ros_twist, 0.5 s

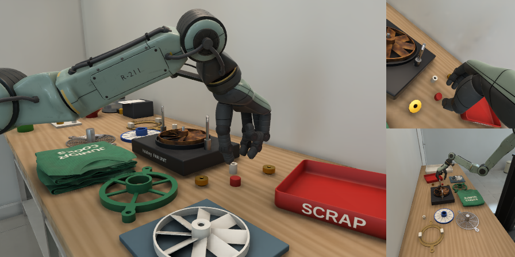R 572 -394 77, 0 0 -100, 98 -18 0, 38, tips 19 28 148, 31 85 150, 8 85 150, -13 48 80. Base. Camera 81 -676 269, 75 62 -24, 63 -77 -2

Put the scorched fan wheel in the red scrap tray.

twist: {linear: {x: 0.000, y: 0.000, z: 0.000}, angular: {x: 0.00, y: 0.00, z: 0.00}}
gripper: {position: 0.080}
thumb: {thumb_x: 0.000, thumb_y: -0.080, thumb_z: -0.001}
index: {index_x: -0.022, index_y: 0.080, index_z: -0.004}
middle: {middle_x: -0.002, middle_y: -0.063, middle_z: -0.109}
ring: {ring_x: 0.000, ring_y: 0.000, ring_z: 0.000}
cmd_vel: {linear: {x: 0.000, y: 0.000}, angular: {z: 0.000}}
